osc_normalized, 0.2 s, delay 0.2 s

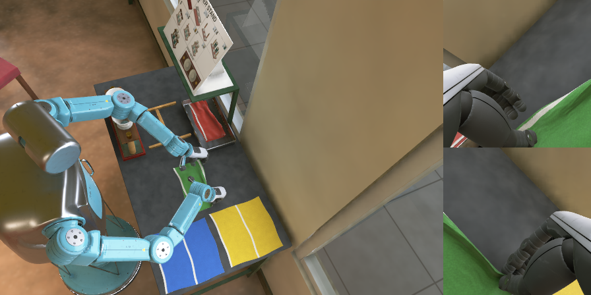R 602 -123 24, -10 0 -100, 100 0 -10, 0, tips 14 28 123, 20 41 122, 4 41 122. L 596 65 49, -1 0 -100, -100 -1 1, 27, tips 15 -26 124, 21 -68 125, 4 -68 125. Base. Camera 271 -611 1500, 27 43 -86, 92 -38 10

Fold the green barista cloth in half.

[0.000, 0.000, 0.000, 0.000, 0.000, 0.000, 1.00, 0.000, 0.000, 0.000, 0.000, 0.000, 0.000, 0.000, 0.000, 0.000, -0.102, 0.007, 0.016, -0.006, -0.044, -0.001, 0.33, 0.000, 0.006, 0.000, 0.000, -0.006, 0.000, 0.000, 0.000, 0.000, 0.000, 0.000, 0.000]
